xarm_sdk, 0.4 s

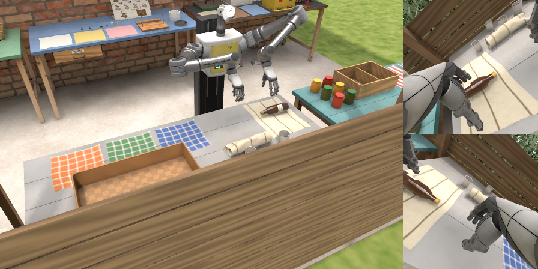R 511 -105 138, 0 0 -100, 100 0 0, 49, tips 13 18 134, 25 84 135, 6 84 135, -11 84 131. L 514 119 137, 0 0 -100, -100 -1 0, 104, tips 9 10 133, 25 -111 135, 6 -113 135, -12 -114 132. Base. Camera 1966 -1022 1188, -71 33 -62, 42 91 0
right.set_servo_cartesian([511.3, -104.6, 137.6, 179.9, 0.1, 90.2])
right.set_gripper_position(405)
right.move_thumb(13.2, 18.1, 134.1)
right.move_index(25.2, 83.6, 135.3)
right.move_middle(6.4, 83.8, 135.1)
right.move_ring(-11.2, 84.3, 131.1)
left.set_servo_cartesian([514.4, 119.4, 137.2, -179.9, 0.0, -89.6])
left.set_gripper_position(850)
left.move_thumb(8.8, 9.8, 133.1)
left.move_index(24.8, -110.8, 135.4)
left.move_middle(6.3, -112.6, 135.1)
left.move_ring(-11.7, -113.7, 131.7)
base.move(0.0, 0.0, 0.0)

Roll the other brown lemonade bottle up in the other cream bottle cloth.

right.set_servo_cartesian([511.5, -103.2, 137.6, 179.9, 0.1, 90.2])
right.move_thumb(13.6, 18.2, 134.0)
right.move_index(25.2, 83.7, 135.3)
right.move_middle(6.3, 83.3, 135.1)
right.move_ring(-11.2, 83.8, 131.0)
left.set_servo_cartesian([514.5, 120.8, 137.0, -179.9, 0.0, -89.6])
left.set_gripper_position(849)
left.move_thumb(9.2, 10.6, 132.9)
left.move_index(24.9, -112.9, 135.2)
left.move_middle(6.0, -112.5, 135.2)
left.move_ring(-11.7, -113.5, 131.7)
base.move(0.6, 94.5, 0.0)
